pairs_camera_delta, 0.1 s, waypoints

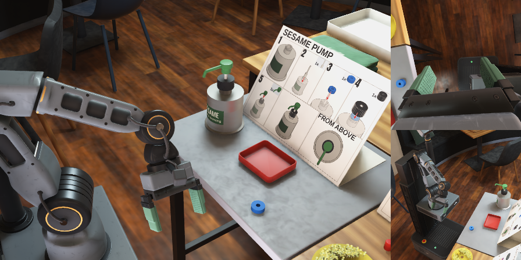R -37 176 985, 25 96 9, -85 26 -46, 94. Base. Camera 885, -1 -80 -60

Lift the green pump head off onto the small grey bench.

position x=+0 y=+0 z=+0 | base forward=+48 left=+1 turn_left=+2.7
